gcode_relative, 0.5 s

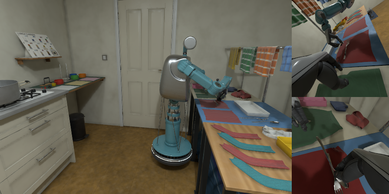R 445 9 842, -51 1 -86, 70 59 -40, 0, tips 15 37 124, 21 50 125, 4 55 125. L 355 221 866, 2 -6 -100, -63 78 -6, 18, tips 15 -24 124, 15 -70 126, 7 -43 74. Base. Camera 2 -1649 1322, -18 94 -29, 98 18 0

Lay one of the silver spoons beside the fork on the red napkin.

T1 G91 G1 X-6.3 Y-29.4 Z-11.5 A-5.0 B3.0 C-7.7 S0.2
T2 G91 G1 X36.3 Y-6.0 Z4.4 A1.8 B1.1 C12.6 S17.6
